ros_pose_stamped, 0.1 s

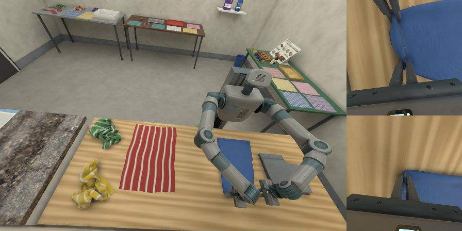R 714 -144 817, -13 6 -99, -99 0 13, 10. L 706 0 819, -3 -26 -97, -100 0 3, 10. Base. Camera 865 -602 1752, -63 5 -77, -5 99 11
right_pose: {position: {x: 0.7137, y: -0.1441, z: 0.8165}, orientation: {x: 0.703, y: -0.707, z: -0.066, w: 0.027}}
right_gripper: {position: 0.0104}
left_pose: {position: {x: 0.7063, y: -0.0002, z: 0.8192}, orientation: {x: 0.701, y: -0.701, z: 0.080, w: 0.105}}
left_gripper: {position: 0.0096}
base: {forward: 0.0000, left: 0.0000, turn_left: 0.000}

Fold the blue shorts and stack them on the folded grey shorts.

right_pose: {position: {x: 0.7065, y: -0.1445, z: 0.8127}, orientation: {x: 0.703, y: -0.707, z: -0.076, w: 0.037}}
right_gripper: {position: 0.0056}
left_pose: {position: {x: 0.7061, y: 0.0000, z: 0.8171}, orientation: {x: 0.701, y: -0.701, z: 0.079, w: 0.105}}
left_gripper: {position: 0.0051}
